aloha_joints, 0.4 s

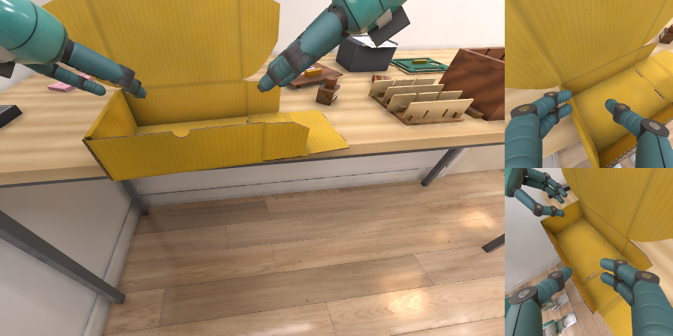R joints 40 40 -19 116 70 -77 82, 462 -81 923, 25 66 -71, 87 -48 -13, 40, tips 0 -33 146, 12 24 146, -12 24 146. L joints 29 6 -3 127 14 -98 81, 493 137 909, 63 -27 -73, -46 -88 -7, 47, tips 0 32 145, 12 -32 146, -12 -32 147. Torso joints 469. Base. Head -8 44. Camera 189 -11 1023, 71 -10 -69, -13 -99 0
[0.498, 0.104, -0.048, 2.214, 0.251, -1.713, 1.408, 0.38, 0.000, 0.032, 0.145, 0.012, -0.032, 0.146, -0.012, -0.032, 0.147, 0.690, 0.698, -0.323, 2.023, 1.215, -1.348, 1.428, 0.32, 0.000, -0.033, 0.146, 0.012, 0.024, 0.146, -0.012, 0.024, 0.146, 0.469, 0.000, 0.000, 0.000, -0.133, 0.767]

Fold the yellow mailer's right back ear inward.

[0.560, 0.194, -0.046, 2.131, 0.515, -1.728, 1.194, 0.38, 0.000, 0.032, 0.145, 0.012, -0.033, 0.146, -0.012, -0.032, 0.147, 0.614, 0.747, -0.264, 1.941, 1.280, -1.245, 1.142, 0.26, 0.000, -0.027, 0.145, 0.012, 0.023, 0.146, -0.012, 0.023, 0.146, 0.469, 0.000, 0.000, 0.000, -0.133, 0.766]
